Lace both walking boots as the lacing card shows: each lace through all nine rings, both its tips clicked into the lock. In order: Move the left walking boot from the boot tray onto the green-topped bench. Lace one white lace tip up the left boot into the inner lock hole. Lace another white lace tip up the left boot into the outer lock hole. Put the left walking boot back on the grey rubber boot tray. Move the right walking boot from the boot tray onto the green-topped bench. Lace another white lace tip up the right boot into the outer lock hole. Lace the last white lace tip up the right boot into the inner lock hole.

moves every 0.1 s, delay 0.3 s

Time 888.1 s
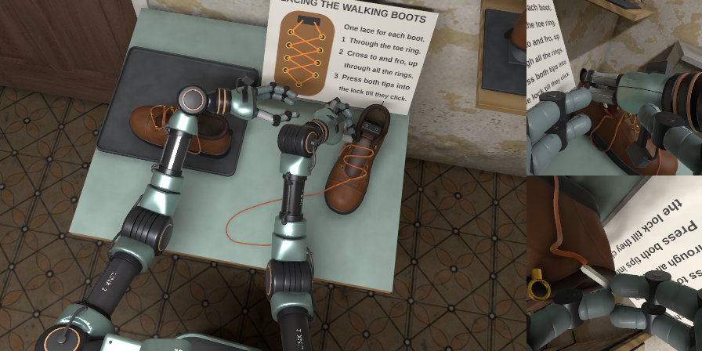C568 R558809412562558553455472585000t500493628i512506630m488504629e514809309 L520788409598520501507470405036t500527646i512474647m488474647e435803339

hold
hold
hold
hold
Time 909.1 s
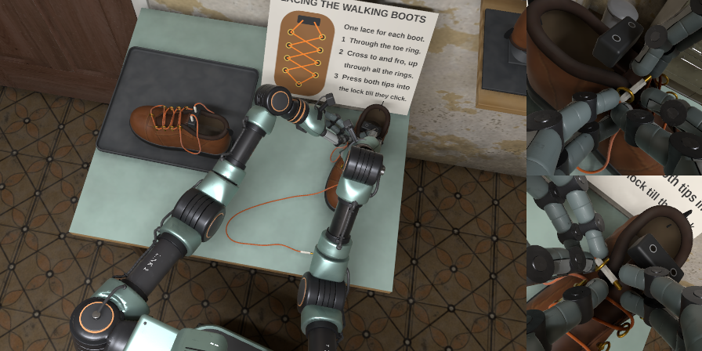C568 R564810395518579559586458530008t500487645i512512647m488512647e533813301 L556815401581557485506468406000t500506646i512496648m488498648e465796345

R500499499501500500500
hold
hold
Rt500504500i500496500m500496500
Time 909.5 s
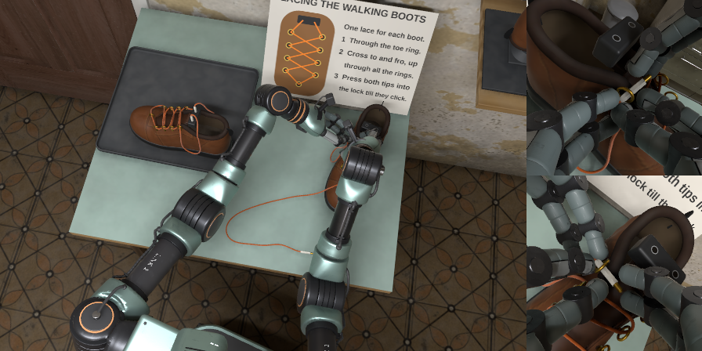C568 R564811395518579559586458530008t500487645i512512647m488512647e533813301 L556815401581557485506468406000t500506646i512496648m488498648e465796345

Ri500495500m500495500
Rt500505500i500495500m500495500
Rt500505500i500495500m500495500
Rt500501500i500499500m500499500
Rt500503498i500497498m500498498
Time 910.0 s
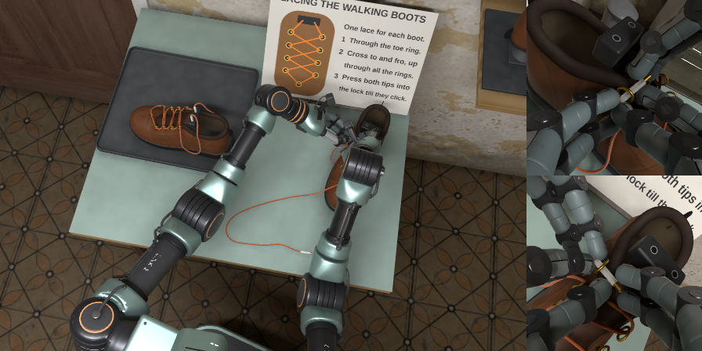C568 R564811395518578560586458530001t500490645i512508647m488508647e533813300 L556815401581557485506468406000t500506646i512496648m488498648e465796345

Rt500505497i500494497m500496498
Rt500506497m500496498
Rt500506497i500494498
Rm500498499
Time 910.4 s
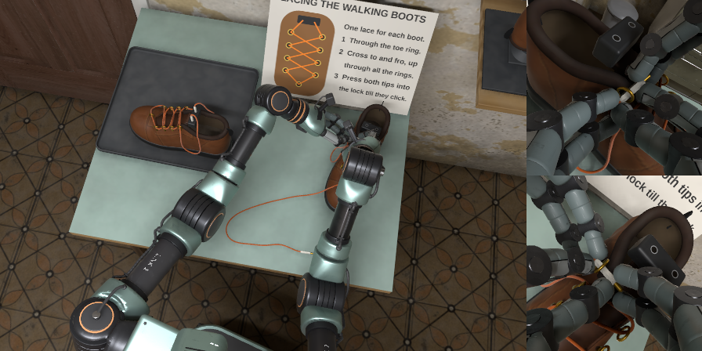C568 R564811395518578560586458530000t500492645i512507647m488505646e533813300 L556815401581557485506468406000t500506646i512496648m488498648e465796345

hold
hold
hold
hold
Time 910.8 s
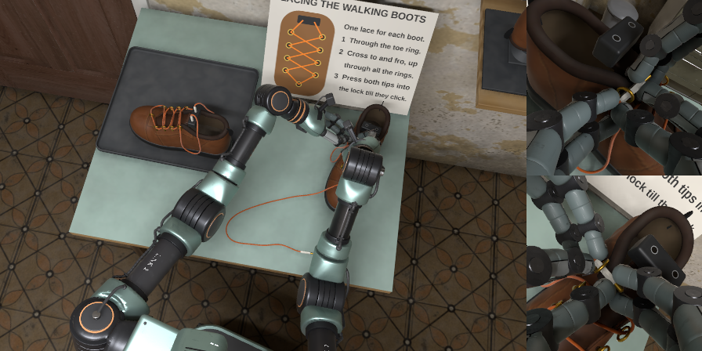C568 R564811395518578560586458530000t500493644i512507647m488503645e533813300 L556815401581557485506468406000t500506646i512496648m488498648e465796345

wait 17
Lt500495498i500504498m500503498
Lt500499498i500500498m500499498
Rt500505498i500493497 Lt500504499i500496499m500494499
Lt500505499i500495499m500493499
Lt500505500i500494500m500492500
hold
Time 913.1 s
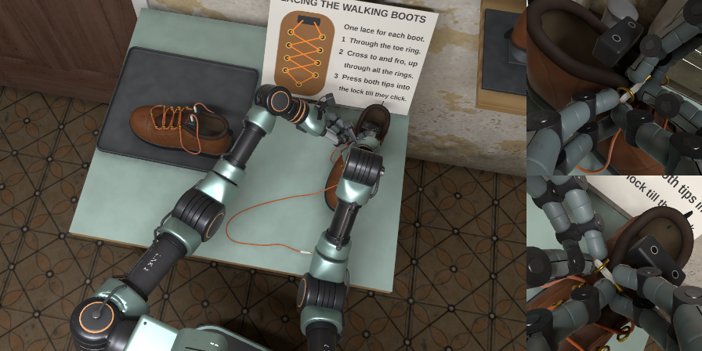C568 R564811395518578560586458530000t500493644i512507647m488503645e533813300 L556815401581557485506468406000t500506646i512495647m488497647e465796345

L499499498t500501500i500498500m500498500
hold
L498498498i500501500
L495496499t500501500i500499500m500499500
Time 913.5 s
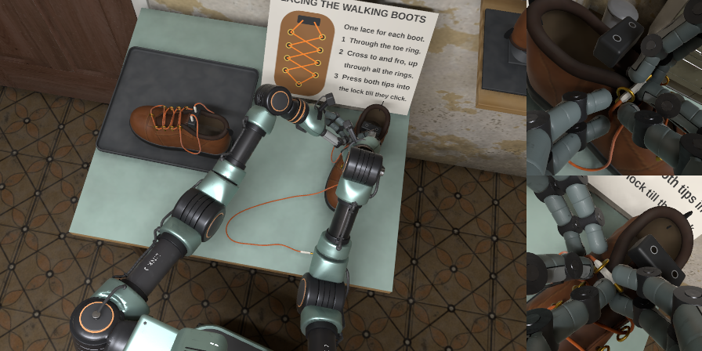C568 R564811395518578560586458530000t500492645i512507646m488503645e533813300 L556815401581557485506468406005t500512645i512489647m488489646e465796345

L490494500t500510500i500490500m500491500
R500499498 L486492501t500516500i500484500m500485500
R502498497 L486492501t500513500
R505497496 L490493500i500492500
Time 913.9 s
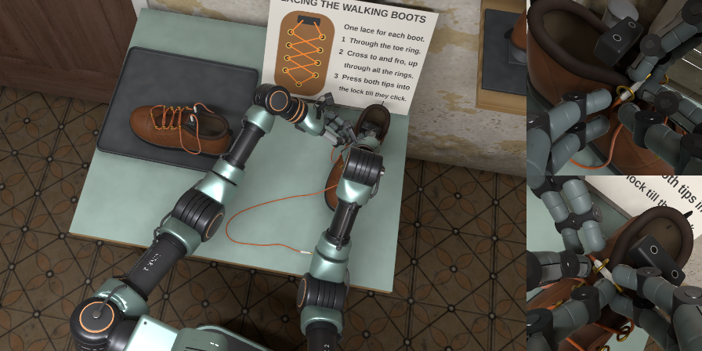C568 R564811395518578560586458530000t500492645i512507646m488503645e533813300 L555814402581557485506468406006t500512645i512489647m488489646e465796345

R506496495 L494496499
R505496495
hold
R501498498
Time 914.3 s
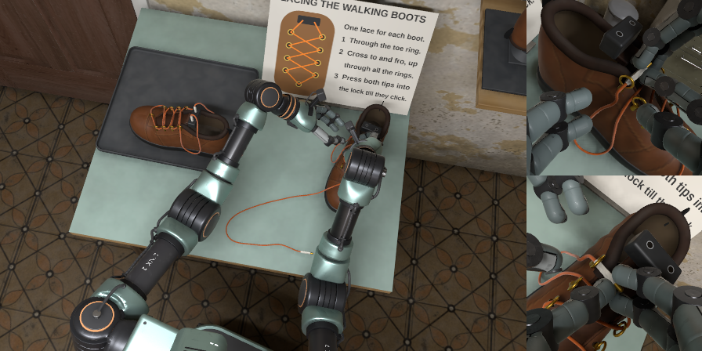C568 R566810394518578560586458530000t500492645i512507646m488503645e534813300 L550812403581557485506468406035t500527645i512474647m488475646e462798346

hold
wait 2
R500497499
R501495499
R501493499
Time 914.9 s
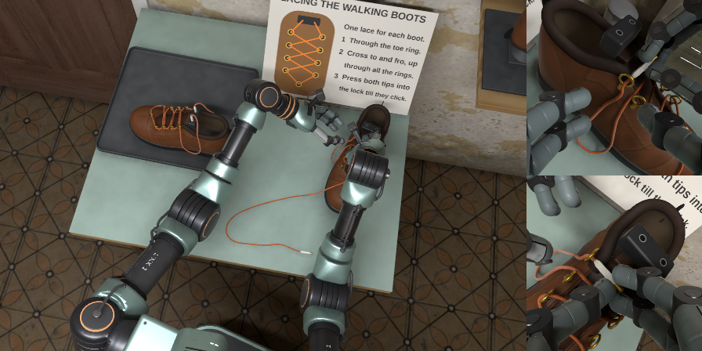C568 R566810393518578560586458530000t500492645i512507646m488503645e534813300 L550812403581557485506468406036t500527645i512474647m488474646e462799346

R502492499
R501493499
hold
hold
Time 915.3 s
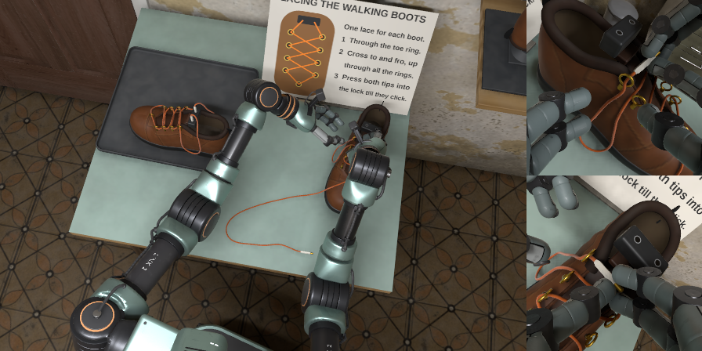C568 R567808393518578560586458530000t500492645i512507646m488503645e535813300 L550812403581557485506468406036t500527645i512474647m488474646e462799346

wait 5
R501497499
R502496499
R504494499
R505494498
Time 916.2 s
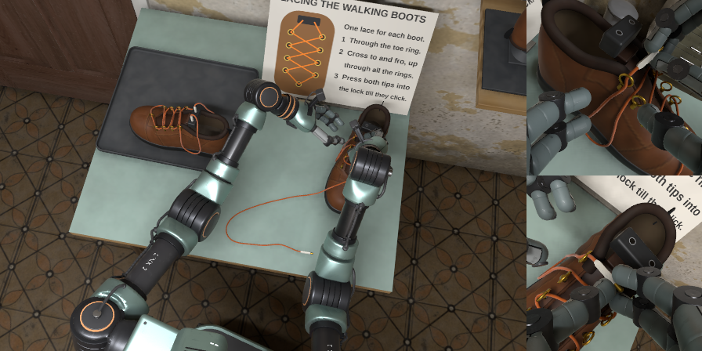C568 R567807393518578560586458530000t500492645i512507646m488503645e536812301 L550812403581557485506468406036t500527645i512474647m488474646e462799346

R505494497
R505495497
R503496497
hold
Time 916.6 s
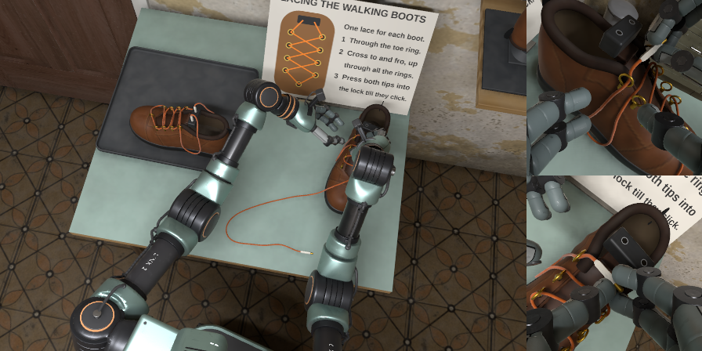C568 R569805393518578560586458530000t500492645i512507646m488503645e537810301 L550812403581557485506468406036t500527645i512474647m488474646e462799346

hold
R500499499
hold
hold
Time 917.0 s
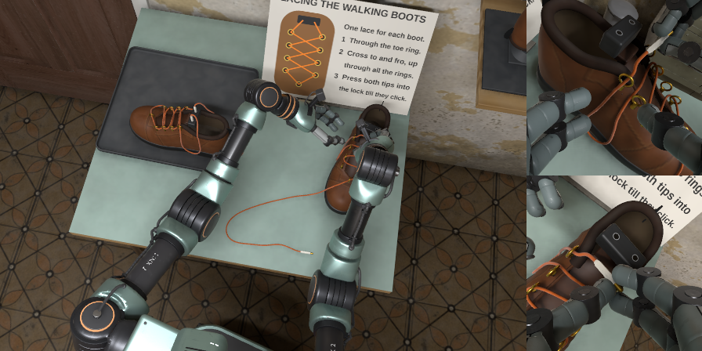C568 R570804392518578560586458530000t500492645i512507646m488503645e538810301 L550812403581557485506468406036t500527645i512474647m488474646e462799346

R500497498 L500496499502502500500
R501496497500500502500 L501493498506504500500
R503495497500500508500 L503489498512507500500
R504495497500501515500 L505487497516510501500
R504495497501502522500 L505484497519512501500
R503497498501502528500 L505484497520513500500
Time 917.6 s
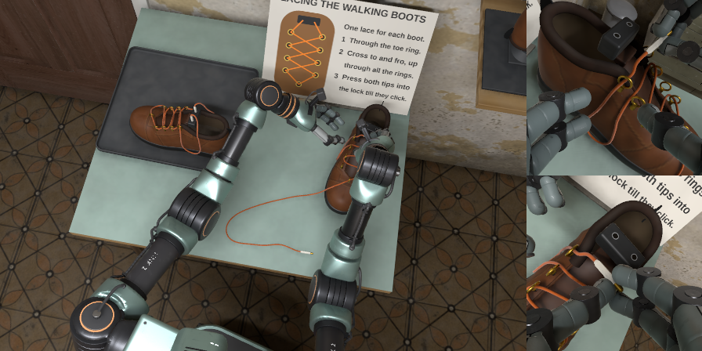C568 R570804392517578560586459530000t500492645i512507646m488503645e539810301 L551810403580558485503471404036t500527645i512474647m488474646e462797346

R502499499501502530500 L505483497521513500500
R501500499501502531500 L506483497521513500500
R500501499501502531500 L506482497521513501500
R500501498501502529500 L505485497519512501500
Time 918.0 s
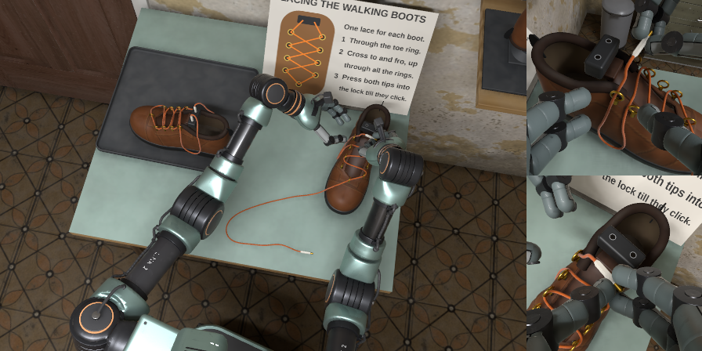C568 R571802391496579561595484527000t500493645i512507646m488503645e550807300 L553805402578561487487496401036t500527645i512474647m488474646e465793346

R499501499501501524500 L506489496516510500500
R498501499501501518500t500504499i500492497 L508494496512508500500
R498500499501501510500 L510500496507504500500
R499499499501500505500 L511504495503502500500
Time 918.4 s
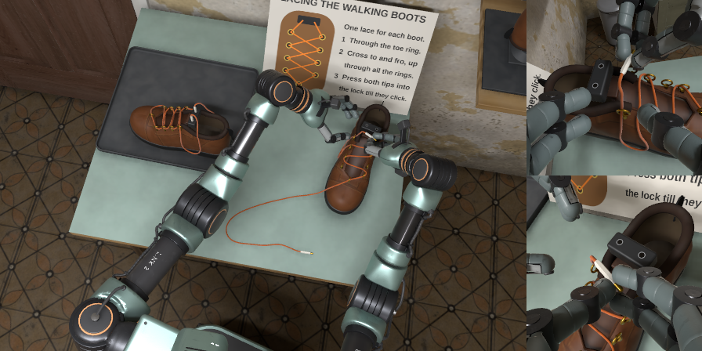C568 R571803391463567564593529524000t500493645i512507646m488503645e562807294 L556798401577564492468527409036t500527645i512474647m488474646e467789345

L511507494
R499499499t500506498m500498500 L510506495
L507506496
L504503497
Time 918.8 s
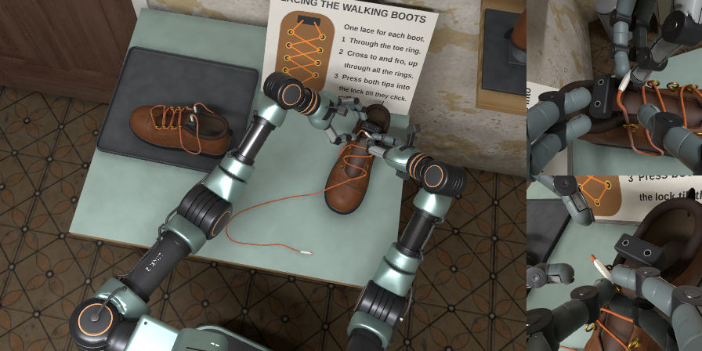C568 R570803391454560566588541524000t500492645i512506646m488503645e564808293 L560799400576564493462535414036t500527645i512474647m488474646e470787344

L501501497
hold
hold
hold
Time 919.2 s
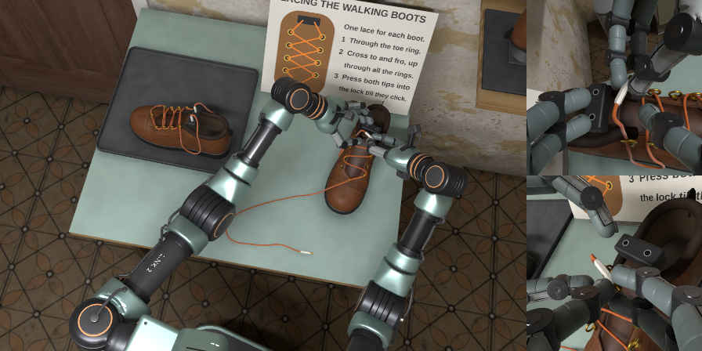C568 R570803391454560566588541524000t500492646i512506646m488502645e564808293 L563801399576564493462535414036t500527645i512474647m488474646e471786343

Lt500496500i500504500m500503500
L499498499499500500500t500488500i500512500m500511500
L498498499498500499500t500489500m500511500
L498498499498500499500t500497499i500503499m500502500
L497499499498500499500t500498500i500503500m500502500
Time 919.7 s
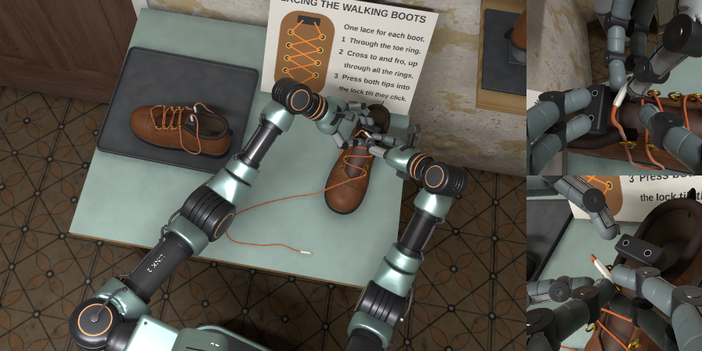C568 R570803391454560566588541524000t500492646i512506646m488502645e564808293 L564801398576564493463535414034t500526645i512475647m488475646e471786343

L498498499498500499500t500498500i500502500
Lt500494499i500505499m500505499
L498498499499500500500t500499500i500501500m500501500
L498498498499500500500t500497499i500503499m500503499
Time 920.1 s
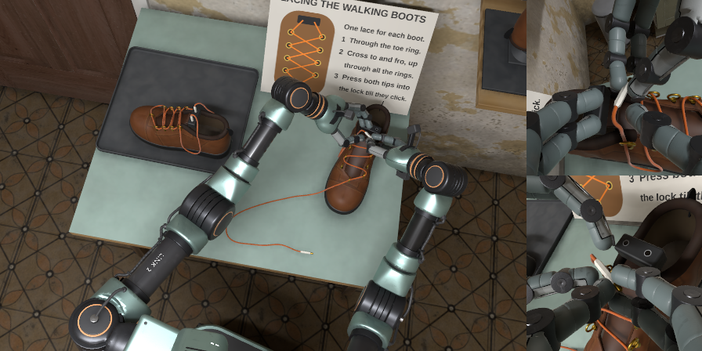C568 R570803391454560566588541524000t500492646i512506646m488502645e564808293 L564801399577563491463533413018t500518645i512483646m488482646e470785343

Lt500501501i500500501m500501501
L498500498
hold
Lt500501500
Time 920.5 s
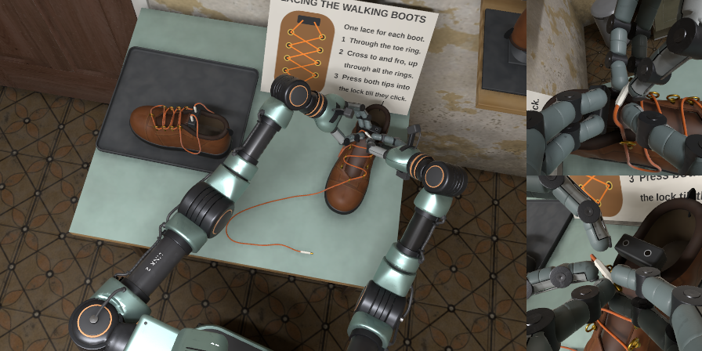C568 R570803391454560566588541524000t500492646i512506646m488502645e564808293 L563801399577563489463531412010t500513645i512487646m488485646e470784344

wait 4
L498499498
hold
hold
Lt500496500i500505500m500505500
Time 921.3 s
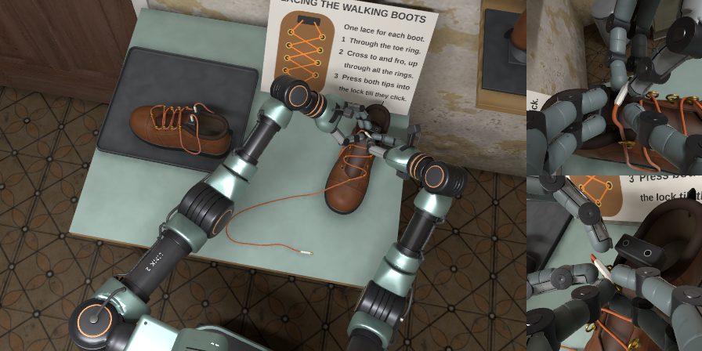C568 R570803391454560566588541524000t500492646i512506646m488502645e564808293 L563801399577563489463531412012t500515645i512486647m488486647e470784344

Lt500495500i500506500m500506500
Lt500495500i500506499m500506499
Lt500495500i500506499m500506499
Rt500505498i500495498 Lt500495500m500505500
Rt500502499i500498499m500499499 Lt500499500i500501500m500501500
